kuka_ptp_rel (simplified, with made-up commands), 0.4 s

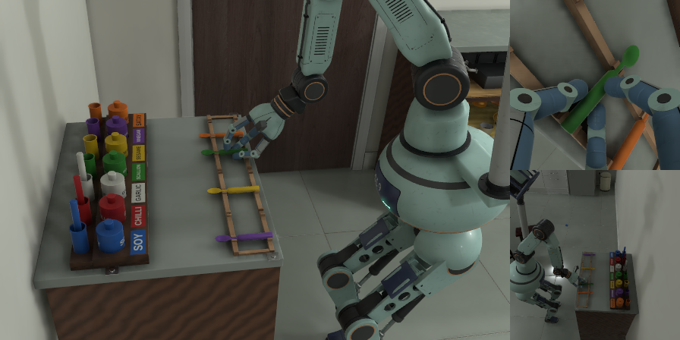R joints 20 24 144 -22 -44 66, 414 -105 20, 71 -2 -71, 33 -87 36, 18, tips 0 -16 146, 17 9 147, -13 10 146. Torso joints 224. Base. Camera 613 1049 776, -18 -80 -57, -98 19 4

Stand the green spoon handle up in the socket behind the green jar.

GRIP(1.2)
SET_thumb({thumb_x 0.0, thumb_y 3.1, thumb_z -1.9})
SET_index({index_x -1.6, index_y -1.1, index_z -2.2})
SET_middle({middle_x 2.9, middle_y -1.9, middle_z -1.5})
